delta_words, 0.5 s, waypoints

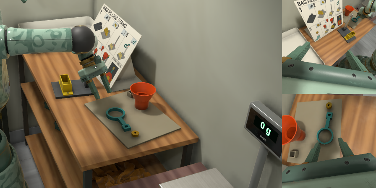R -84 903 1450, 47 80 -37, -65 2 -76, 55. L -464 694 1936, 72 63 -27, -39 4 -92, 110. Camera 1003, 4 52 85, 100 -8 0

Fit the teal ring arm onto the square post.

R right 80 down 32 near 67 tipaway 1 cw 23 tipleft 2 L right 0
